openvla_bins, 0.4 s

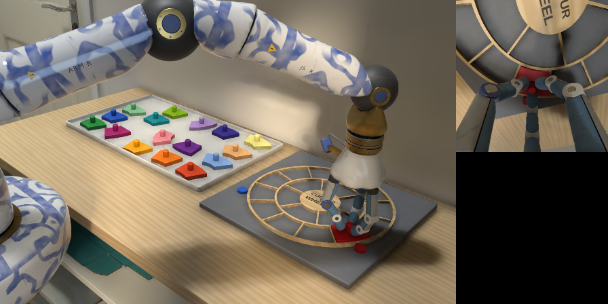R 215 126 891, -4 89 45, 100 5 -2, 13, tips 0 -14 146, 12 7 146, -13 8 146. Base. Camera 543, 3 -90 -44

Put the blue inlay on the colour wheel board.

128 128 128 128 128 128 37 128 125 128 130 129 128 126 129 128 128 128 128
